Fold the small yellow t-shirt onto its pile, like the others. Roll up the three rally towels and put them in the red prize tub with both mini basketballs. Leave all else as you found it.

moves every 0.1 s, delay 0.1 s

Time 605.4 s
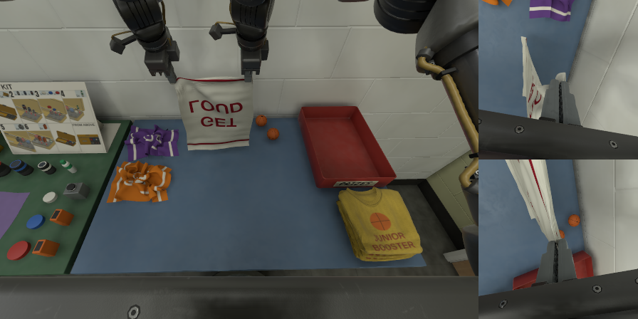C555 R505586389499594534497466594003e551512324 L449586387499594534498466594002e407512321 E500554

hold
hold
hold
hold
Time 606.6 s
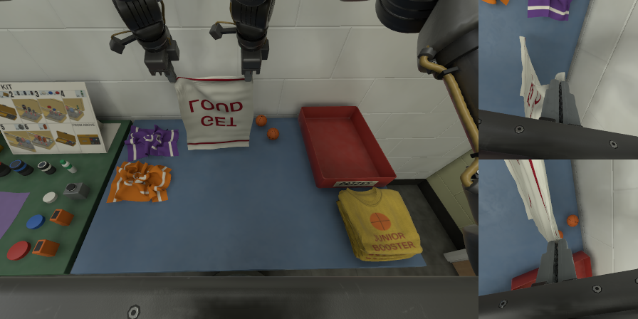C555 R505586389499594534498466594003e551512324 L449586387500594535498465594002e406512321 E500554

hold
R501505499499500500500 L499506499499500501500
R501511499 L498511499498500501500
R502515499498500500500 L498515499497500500500e502505503
R502516498497500500500 L499515498497499500500
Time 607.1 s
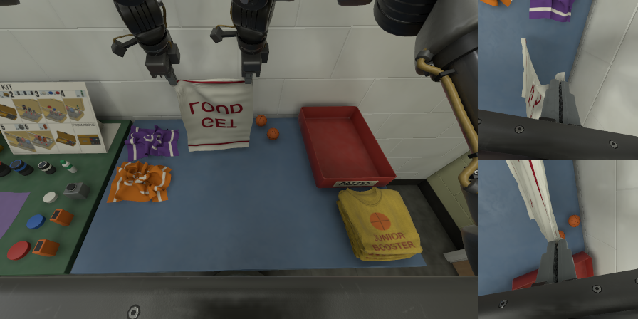C555 R505589388499594533497467594003e551514325 L448589387499595532498468595002e407513322 E500554

R502516493496500499500 L499516493497499500500
R502516487495500499500 L499516486496500500500
R501517480494500499500 L499517480494500500500
R502518476493501500500 L499518476493500500500
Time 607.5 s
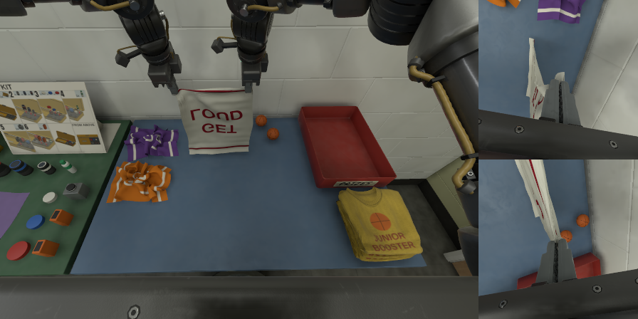C555 R505596384499596527497473596003e552518327 L448596382500596527498473596002e406516323 E500554

R502520475492501500500e506506503 L500520475492500500500
R502522475491500499500 L500522475491500500500
R502525474491500499500 L500524473491500501500
R502526473490500499500 L500525473490500500500
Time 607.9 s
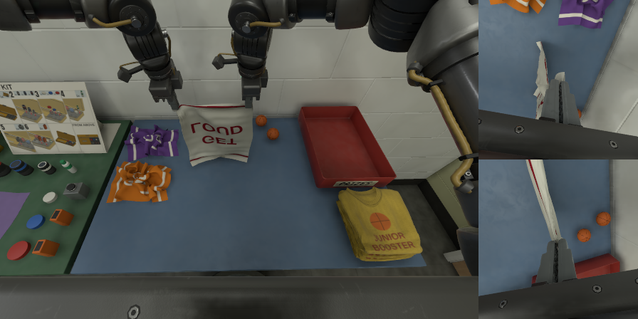C555 R505604374499599516497484599003e554521328 L449604373500599516498484599002e404520324 E500554

R502527472490500499500 L500527472490500500500
R502527471490500499500 L500528472489499500500
R502527472490500500500 L500527472490500500500e499514504
R502527472489500500500 L500526472490500500500e500514504
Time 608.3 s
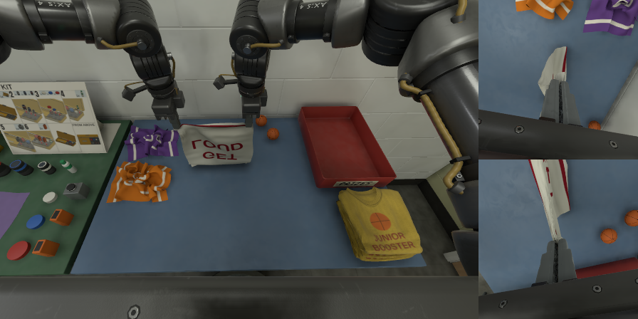C555 R506615363500600503497497600003e556528330 L449615362500600502497498600002e403526325 E500554

R502527473490500499500 L500526472490500500500e500515504
R502526473490500499500 L499526473490500500500
R502527473490500499500 L499526473490500500500
R502527473490500499500 L500527473490500500500
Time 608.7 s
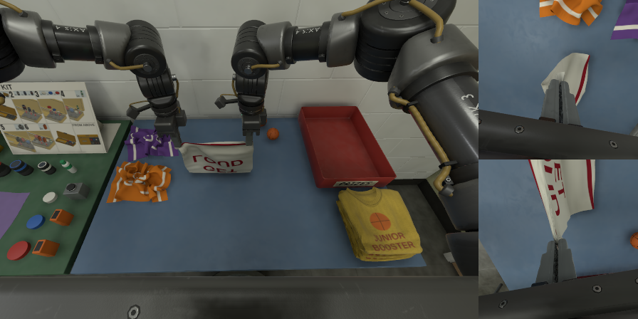C555 R506626353500599489497511599003e557535332 L449625351501599489498511599002e402533327 E500554

R502527473490500499500 L500527473490500500500
R502527473490500499500 L500527473490500500500
R502526473490500499500e498519502 L500525473490500500500
R502526473490500500500 L500526473490500500500
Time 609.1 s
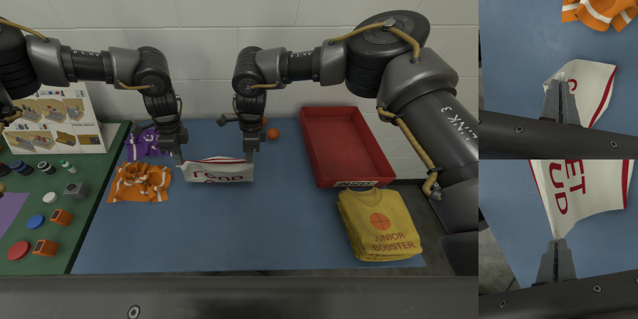C555 R506636342501597476498524597003e556544333 L449636341501597476498524597002e402541328 E500554

R501525473490500500500 L500526474490500500500
R502525474490500499500 L500525475490500500500
R502524475491500499500 L500524475491500501500
R502524475492500499500 L500523475492500500500
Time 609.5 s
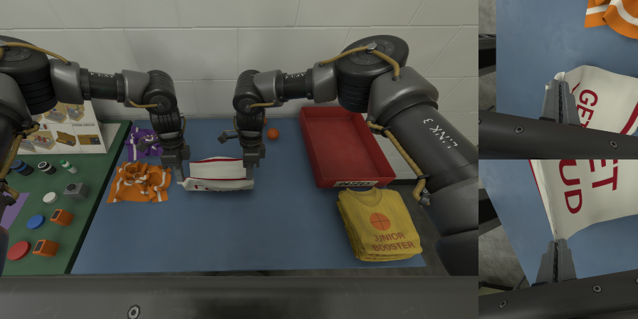C555 R507646332501593463498537593003e556553333 L450646331501593463497537593002e403550329 E500554

R501523475492500500500 L500523475493500500500
R501523474493500500500 L500523474493500500500e503517501
R501523475493500500500 L499523475493500500500e503517500
R502523476493499499500 L500522476493500500500e503521500
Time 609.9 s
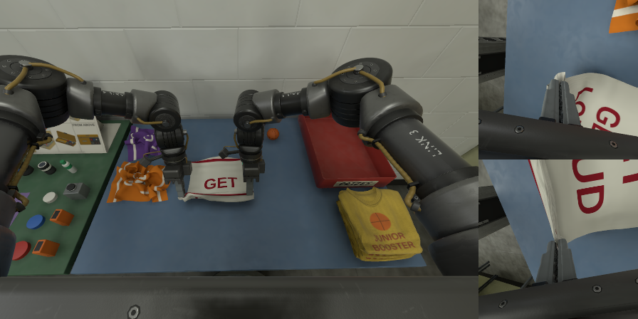C555 R507655323500589454498546589003e556562333 L450655321502589455498545589002e404557329 E500554

R502521477494499499500 L500521477493500500500e503521499
R501521476494500499500 L500520477494501500500e502520498
R501518478494500500500 L500517478494501500500
R502516479494500500500 L500516478494500500500
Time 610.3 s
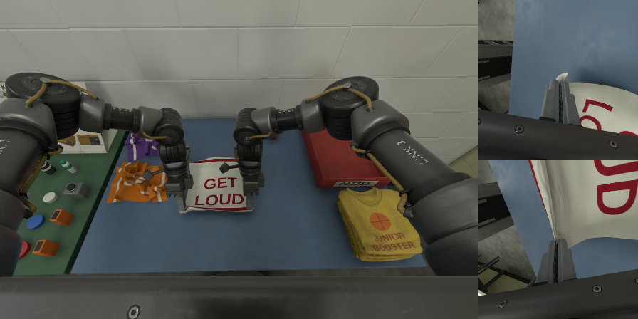C555 R507663314501585447498553585003e555570331 L450663312502585447498553585002e405566328 E500554

R502512480493500500500 L500512480493500500500
R502511480493500499500 L500511480493500500500
R501509481493500499500 L500509481493500501500
R501508482493500499500 L499508482493500501500
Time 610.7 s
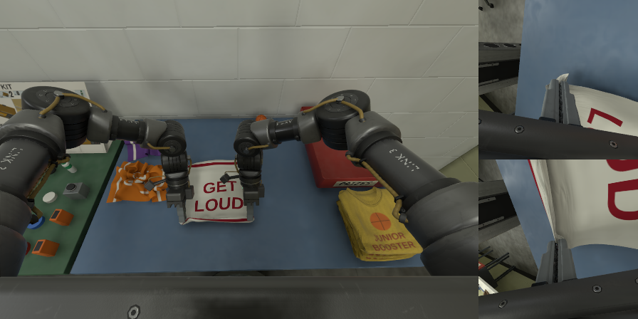C555 R507667306501580440498560580003e554576330 L450667305502580440498560580002e406572327 E500554

R501507486493500500500 L499507486493500500500
R501507491494499500500 L500506491494500500500
R501506496493499499500 L500506496493501500500
R501505500493499499500 L499505501493501500500
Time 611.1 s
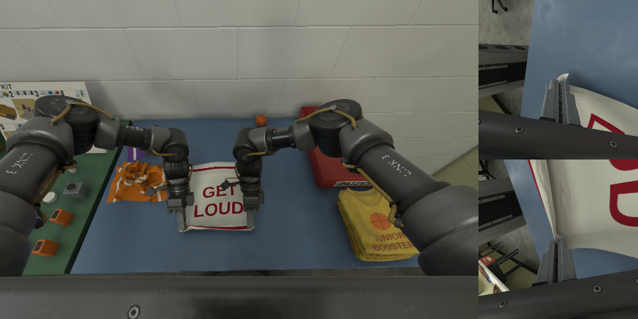C555 R507670302502574433498567574003e551580328 L450670301502574433498567574002e408576327 E500554

R501504504493500499500 L499505504493500500500
R501504506494500500500 L499504506494500500500
R501505506495500500500 L499504506495500500500
R501506506496500500500 L499505507496501500500
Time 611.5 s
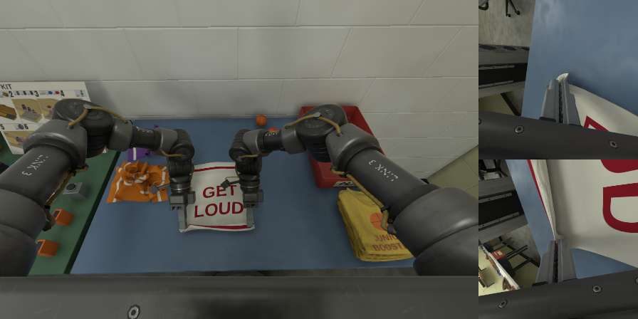C555 R507672304501568426498574568003e544582326 L450672303502568426498574568002e414578328 E500554

R501506507496500499500 L499506507496501501500
R501505508497499499500 L499505507497500501500
L499503505498500500500
R500501502
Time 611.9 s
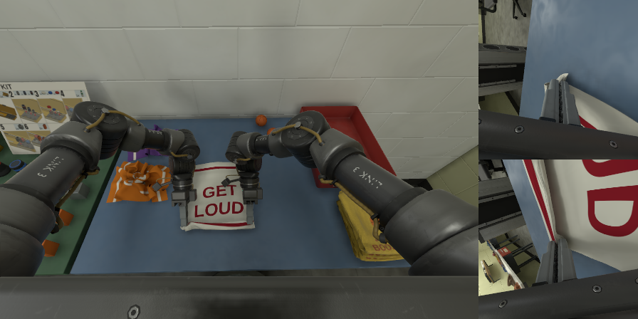C555 R507674307502564424499576564003e537584324 L450674305502564424498576564002e420580328 E500554

R500500500500500500500
hold
hold
R501501500
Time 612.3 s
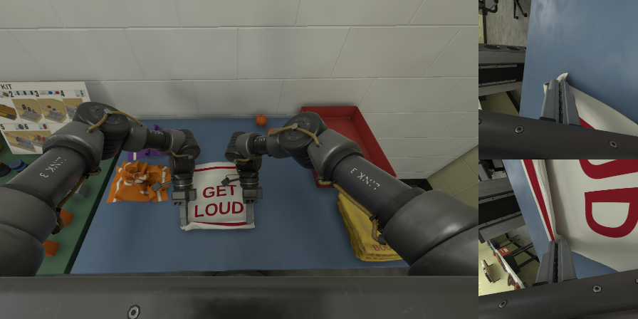C555 R507674307502564424499577564003e536584324 L450674305502564423499577564002e420580328 E500554

hold
hold
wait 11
R501500503 L499500504
R501500506500500500506 L499500507500500501510
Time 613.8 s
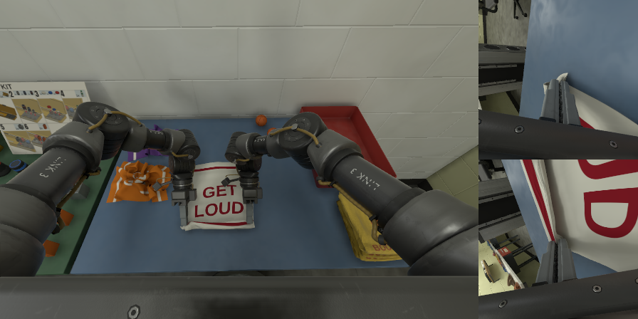C555 R507674307501564424499576564003e536584323 L450674305502564423499577564002e421580328 E500554

R501500506 L499500507500500501507
R501500504
R500500501500499500497
L501499500500500500497
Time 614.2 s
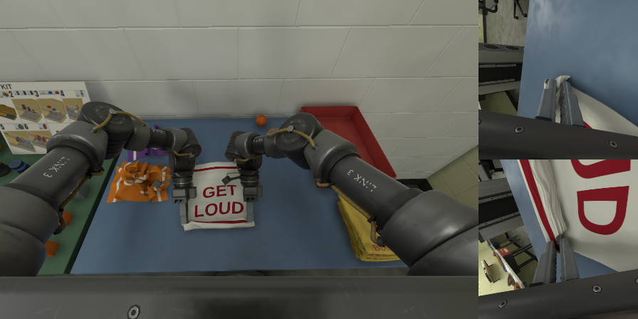C555 R507674309501564423499577564007e534584323 L450674307502564423498577564008e422580328 E500554

hold
R500499500500500500506 L500500500500500500506
hold
R500500500
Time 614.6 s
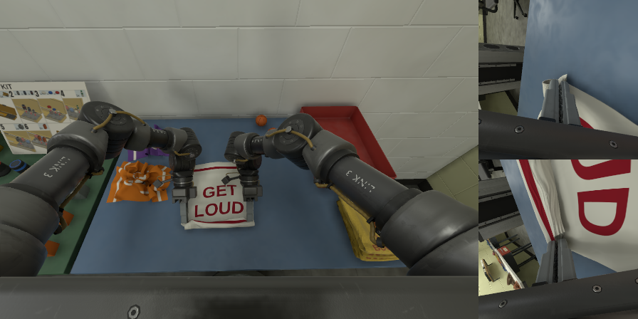C555 R507674309502564423498577564007e534584323 L450674308502564423498577564006e423580329 E500554

R500500499500500500497
hold
hold
R500500500500500500506
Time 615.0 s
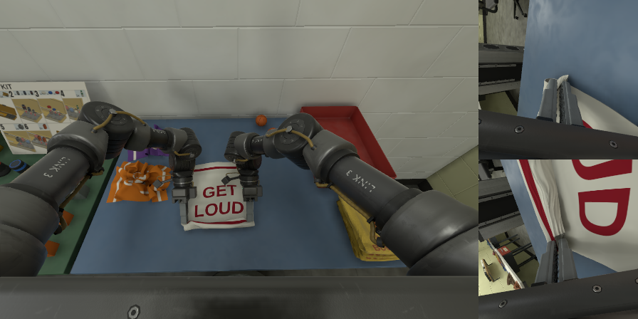C555 R507674309502564423498577564003e534584323 L450674308502564423498577564006e423580329 E500554

hold
R500500500500500500510 L500499500500500500507
hold
hold
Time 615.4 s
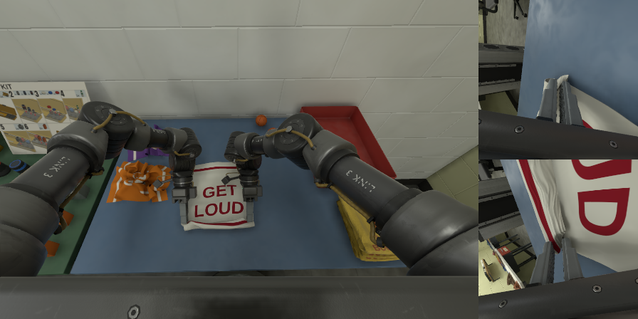C555 R507674309502564423498577564013e534584323 L450674308502564423498577564006e422580329 E500554

R500499500
hold
R500499501 L500499501
R500499502 L500498502
